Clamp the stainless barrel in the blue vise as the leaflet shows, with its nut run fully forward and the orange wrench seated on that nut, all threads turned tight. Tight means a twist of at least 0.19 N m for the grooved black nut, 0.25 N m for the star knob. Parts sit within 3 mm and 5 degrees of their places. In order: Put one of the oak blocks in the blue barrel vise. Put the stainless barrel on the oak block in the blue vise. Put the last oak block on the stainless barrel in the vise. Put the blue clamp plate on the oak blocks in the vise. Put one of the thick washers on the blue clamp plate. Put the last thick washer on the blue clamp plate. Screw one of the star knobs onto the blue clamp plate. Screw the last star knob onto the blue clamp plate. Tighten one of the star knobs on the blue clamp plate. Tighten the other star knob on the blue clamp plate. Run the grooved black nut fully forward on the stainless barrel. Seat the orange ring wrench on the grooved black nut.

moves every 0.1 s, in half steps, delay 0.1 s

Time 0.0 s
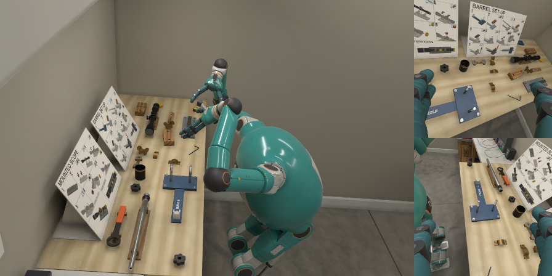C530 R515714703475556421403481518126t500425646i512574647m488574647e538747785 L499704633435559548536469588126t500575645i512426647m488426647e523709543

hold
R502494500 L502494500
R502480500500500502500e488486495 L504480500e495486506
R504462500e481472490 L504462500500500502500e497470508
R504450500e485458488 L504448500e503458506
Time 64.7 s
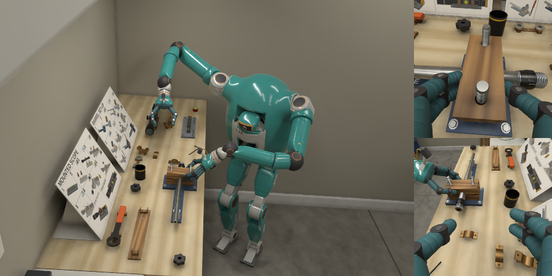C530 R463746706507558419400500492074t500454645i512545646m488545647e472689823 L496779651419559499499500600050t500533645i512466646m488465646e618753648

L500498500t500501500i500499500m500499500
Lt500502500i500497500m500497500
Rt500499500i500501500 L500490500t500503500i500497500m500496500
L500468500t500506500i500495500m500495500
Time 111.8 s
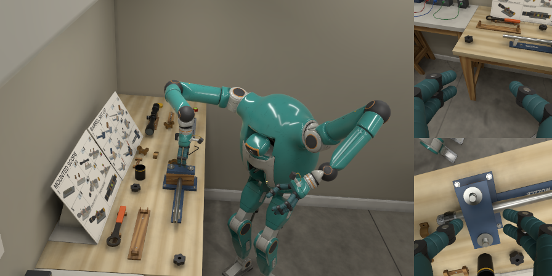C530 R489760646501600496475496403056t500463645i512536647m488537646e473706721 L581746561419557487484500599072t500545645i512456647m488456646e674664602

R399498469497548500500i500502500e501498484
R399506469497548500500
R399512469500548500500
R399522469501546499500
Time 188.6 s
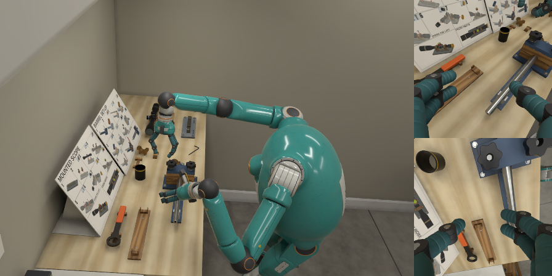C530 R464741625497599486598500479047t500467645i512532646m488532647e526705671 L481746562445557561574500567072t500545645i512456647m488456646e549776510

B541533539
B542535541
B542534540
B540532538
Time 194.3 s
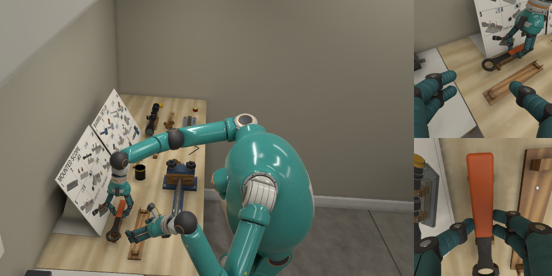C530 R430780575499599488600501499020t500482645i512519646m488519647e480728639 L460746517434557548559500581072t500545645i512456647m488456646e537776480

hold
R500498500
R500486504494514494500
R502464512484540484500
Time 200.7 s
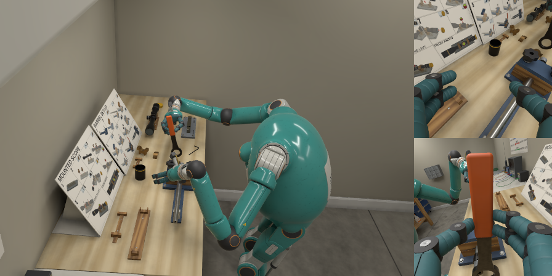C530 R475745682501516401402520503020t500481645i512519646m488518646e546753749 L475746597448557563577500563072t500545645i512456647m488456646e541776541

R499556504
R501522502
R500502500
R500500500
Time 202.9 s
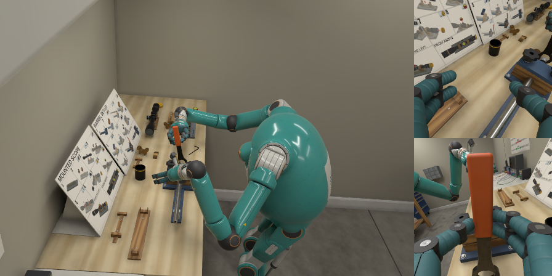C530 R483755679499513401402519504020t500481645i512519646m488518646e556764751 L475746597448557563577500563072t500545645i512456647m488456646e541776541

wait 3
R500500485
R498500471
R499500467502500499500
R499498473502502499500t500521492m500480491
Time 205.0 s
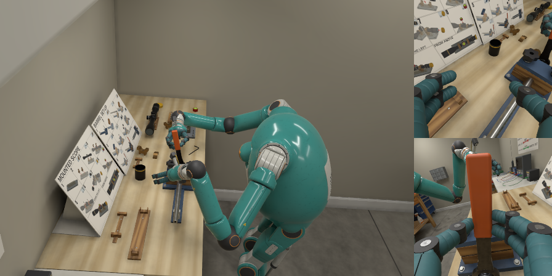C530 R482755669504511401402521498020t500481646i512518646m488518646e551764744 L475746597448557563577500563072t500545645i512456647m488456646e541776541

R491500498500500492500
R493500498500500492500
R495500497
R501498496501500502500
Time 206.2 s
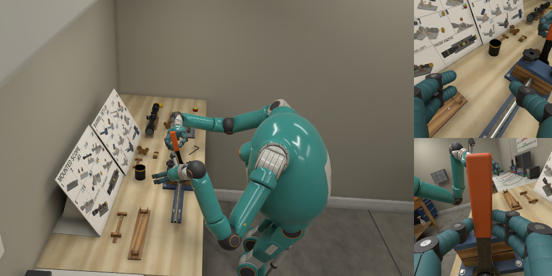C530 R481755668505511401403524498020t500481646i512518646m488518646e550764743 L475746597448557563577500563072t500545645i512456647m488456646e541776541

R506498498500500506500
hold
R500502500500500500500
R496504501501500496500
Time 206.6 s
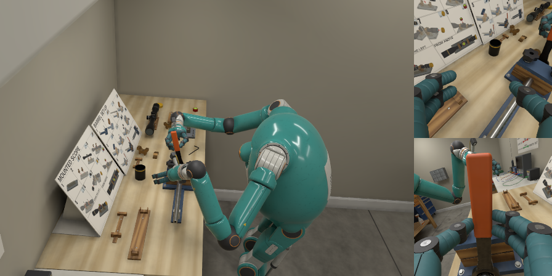C530 R482755667504511401402521498020t500481646i512518646m488518646e550764744 L475746597448557563577500563072t500545645i512456647m488456646e541776541

R496502499500500494500
R496500499500500494500
R500500500499500498500
R504498501499500504500
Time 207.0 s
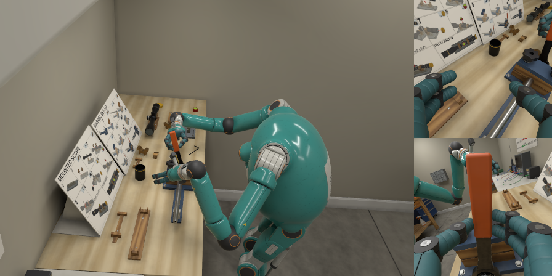C530 R481755667505511401403525498020t500481646i512518646m488518646e550764743 L475746597448557563577500563072t500545645i512456647m488456646e541776541

hold
hold
R500500500
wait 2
R490502503500500492500
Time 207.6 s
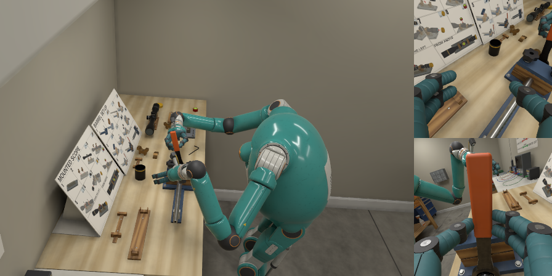C530 R482755668505511401403523498020t500481646i512518646m488518646e550764743 L475746597448557563577500563072t500545645i512456647m488456646e541776541

R481502505498500484500
R478504504499500480500
R480506501499500480500t500523490m500483493
R480506501499500482500
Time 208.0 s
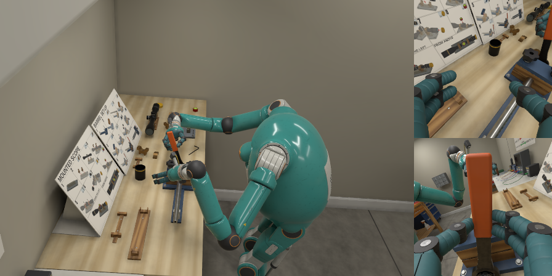C530 R478756668506509401406534498020t500481646i512518646m488518646e547762741 L475746597448557563577500564072t500545645i512456647m488456646e541776541

R482506501500500484500
R487504499501502489500
R494502500501502496500
R496500501499500498500
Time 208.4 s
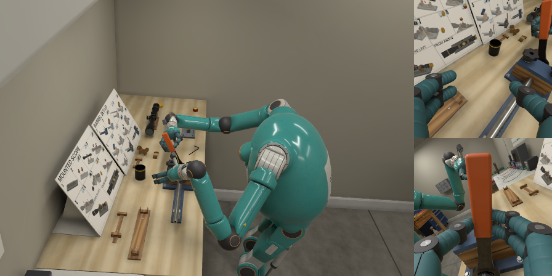C530 R475757668506509401410544498020t500481646i512518646m488518646e545761739 L475746597448557563577500564072t500545645i512456647m488456646e541776541

hold
hold
hold
R496502501501500496500
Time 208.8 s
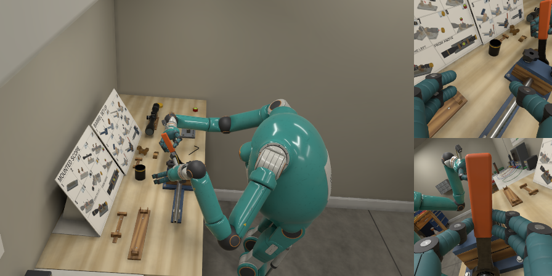C530 R475758668507508401410544497020t500481646i512518646m488518646e545761739 L475746597448557563577500563072t500545645i512456647m488456646e541776541

R492504502500500492500
R492504500500500492500
hold
hold
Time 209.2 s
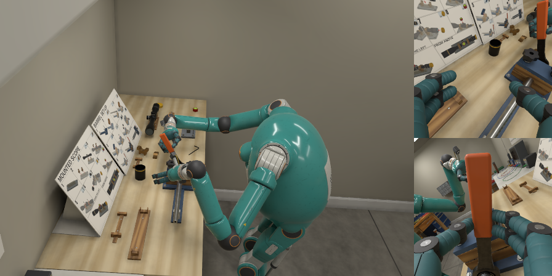C530 R474758668507508401413549497020t500481646i512518646m488518646e544760738 L475746597448557563577500563072t500545645i512456647m488456646e541776541

hold
R494502502498500494500
R490504501499500490500
R492504500
R494502502
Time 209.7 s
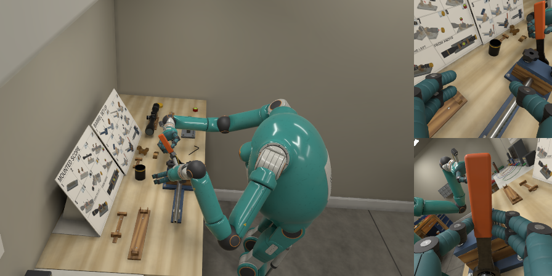C530 R473759668508507401415552497020t500481646i512518646m488518646e542759736 L475746597448557563577500564072t500545645i512456647m488456646e541776541

R496500501499500498500
hold
hold
hold
R492504502501500496500
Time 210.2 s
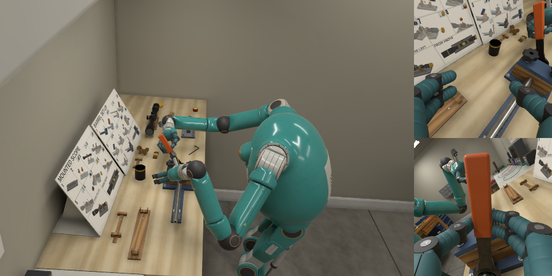C530 R473759668508507401415553497020t500481646i512518646m488518646e542759736 L475746597448557563577500563072t500545645i512456647m488456646e541776541

R490506501502500491500
R490506501
R490506503501502496500t500524489i500486494m500484494
R490506503
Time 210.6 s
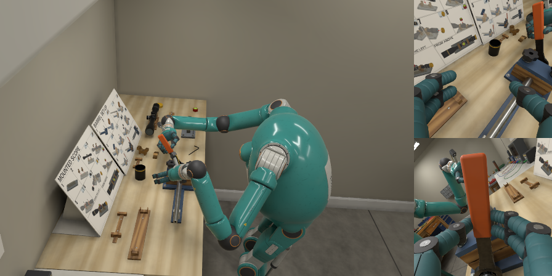C530 R472759668509507401417556496020t500479646i512516645m488517645e541758735 L475746597448557563577500563072t500545645i512456647m488456646e541776541

hold
hold
R498502501502502506500t500526489i500488496m500486495
R504500501503502510500
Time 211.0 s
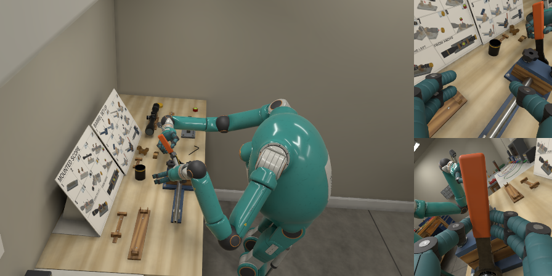C530 R472759668509507401417556496020t500479646i512515645m488516645e541758735 L475746597448557563577500563072t500545645i512456647m488456646e541776541

R504500501502502508500
Ri500486494m500485494
R502500499501500502500
hold
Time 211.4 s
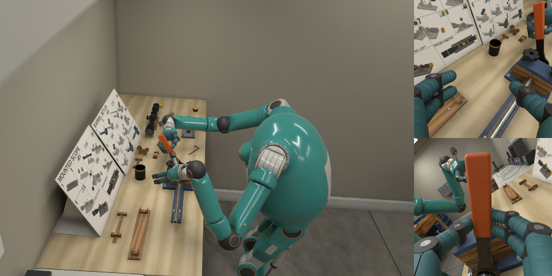C530 R473759668508508401414551498020t500480646i512518646m488518646e542759736 L475746597448557563577500563072t500545645i512456647m488456646e541776541

hold
R500502500t500518493i500488496m500487496
Rt500506498i500496499m500496499
R500502500t500499500i500501500m500501500
Rt500498500i500502500m500502500
Rt500497500i500503500m500503500
Rt500497500i500504500m500504500
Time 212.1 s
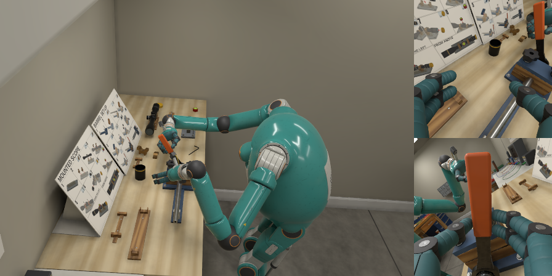C530 R473759668508509401414551498025t500478646i512520646m488520646e542759736 L475746597448557563577500563072t500545645i512456647m488456646e541776541

Ri500502500m500503500
Rt500498500
Ri500501500m500501500
Rm500501500
Rt500500499
Ri500501500
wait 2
Rt500496500i500505500m500505500
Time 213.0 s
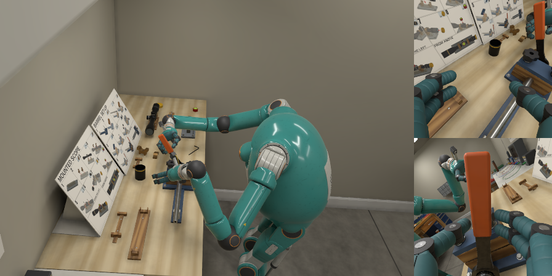C530 R473759668508509401414551498031t500475645i512524646m488524647e542759736 L475746597448557563577500563072t500545645i512456647m488456646e541776541

Rt500493500i500507500m500507500
Rm500507500
Ri500504500
hold
hold
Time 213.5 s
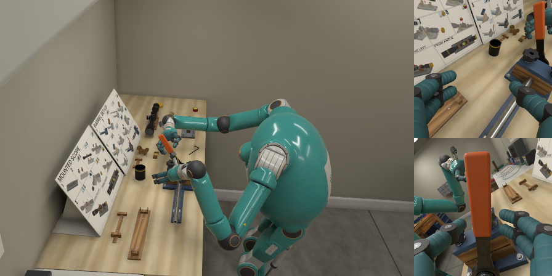C530 R473759668508509401414551498045t500468645i512530646m488531647e542759736 L475746597448557563577500563072t500545645i512456647m488456646e541776541

R501500504
R499498519
R498496538
R494494562
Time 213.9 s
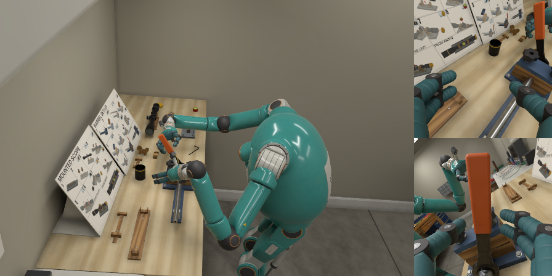C530 R473759672508508401414551498046t500468645i512531646m488531647e543758738 L475746597448557563577500563072t500545645i512456647m488456646e541776541

R493494581
R492494591
R495494586
R496496553
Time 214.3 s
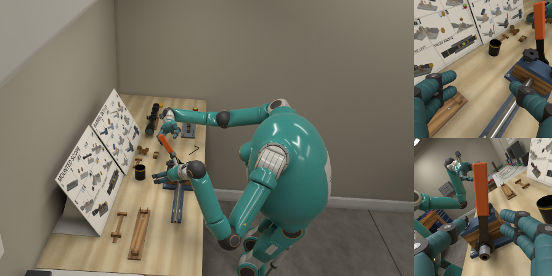C530 R471757691508508401414551498046t500468645i512531646m488531647e541752742 L475746597448557563577500563072t500545645i512456647m488456646e541776541

R498496517
hold
hold
hold
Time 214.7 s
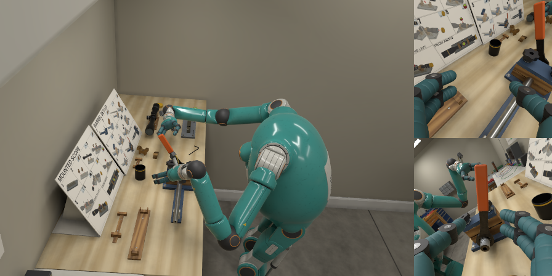C530 R471757693508508401414551498046t500468645i512531646m488531647e541751742 L475746597448557563577500563072t500545645i512456647m488456646e541776541

hold
R500502500
R498502501
hold
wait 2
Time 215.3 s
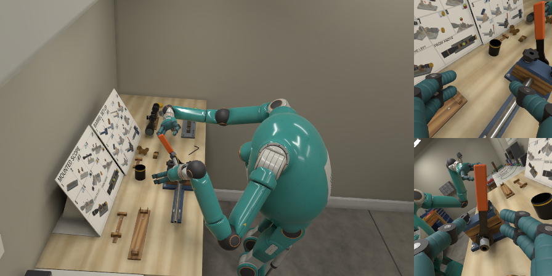C530 R471757693508508401414551498046t500468645i512531646m488531647e541750742 L475746597448557563577500563072t500545645i512456647m488456646e541776541

hold
hold
hold
hold
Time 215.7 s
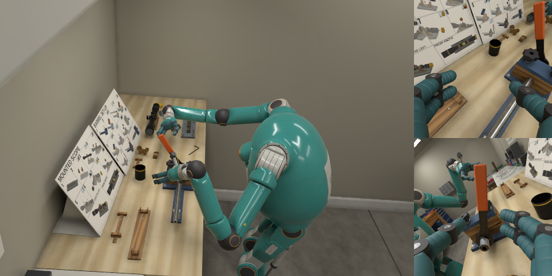C530 R471757693508508401414551498046t500468645i512531646m488531647e541750742 L475746597448557563577500563072t500545645i512456647m488456646e541776541

hold
hold
hold
hold
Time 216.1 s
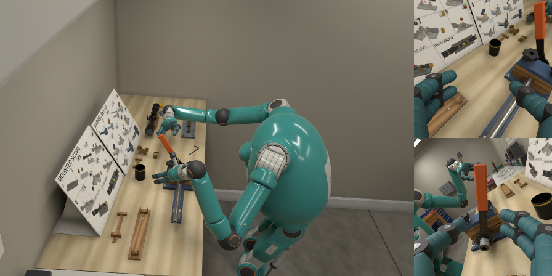C530 R471757693508508401414551498046t500468645i512531646m488531647e541750742 L475746597448557563577500563072t500545645i512456647m488456646e541776541

done
